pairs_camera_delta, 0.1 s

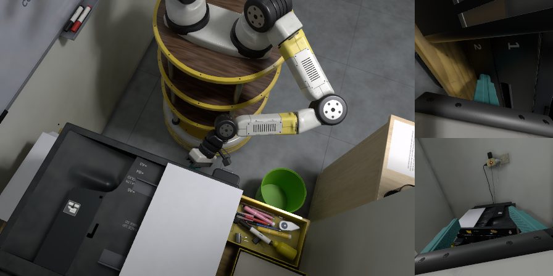R -236 -407 766, -1 97 -26, -100 -1 -2, 110. L -89 162 1174, -57 77 29, -53 -8 -85, 0. Camera 1204, 6 -37 -93

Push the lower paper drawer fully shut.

R: position x=+0 y=-1 z=+0 rotation rx=-0.1 ry=+0.0 rz=+0.0 | L: position x=-1 y=+5 z=-2 rotation rx=-0.1 ry=+0.0 rz=+0.1 grip=+1
